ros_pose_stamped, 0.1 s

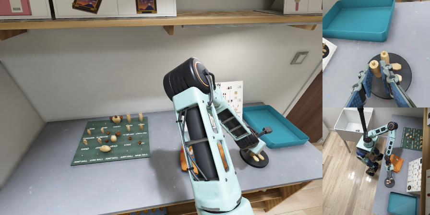R 478 -322 884, 43 -59 -68, -81 -59 1, 19. Base. Head 3 39. Camera 5 139 1492, 78 4 -63, 5 -100 0
pose: {position: {x: 0.4778, y: -0.3216, z: 0.8841}, orientation: {x: 0.818, y: -0.413, z: 0.355, w: 0.184}}
gripper: {position: 0.0188}
base: {forward: 0.0000, left: 0.0000, turn_left: 0.000}
head: {pan: 0.050, tilt: 0.680}

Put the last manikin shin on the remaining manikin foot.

pose: {position: {x: 0.4779, y: -0.3228, z: 0.8812}, orientation: {x: 0.814, y: -0.419, z: 0.359, w: 0.185}}
gripper: {position: 0.0000}
base: {forward: -0.0002, left: -0.0001, turn_left: 0.000}
head: {pan: 0.052, tilt: 0.680}
